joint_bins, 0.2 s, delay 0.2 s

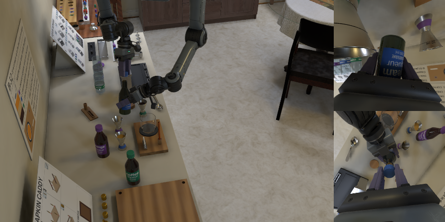R joints -14 0 -25 127 -64 -103 -167, 302 -54 241, 32 1 -95, 90 -32 30, 31. L joints -4 1 -14 77 -58 -24 -38, 351 -67 95, 14 -84 -53, 95 -4 31, 61. Torso joints 756. Base. Camera 1776 506 1251, -76 -18 -62, -22 98 -3

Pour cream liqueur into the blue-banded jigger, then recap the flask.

126 133 132 131 125 141 130 54 128 128 128 128 128 128 128 108 128 128 128 128
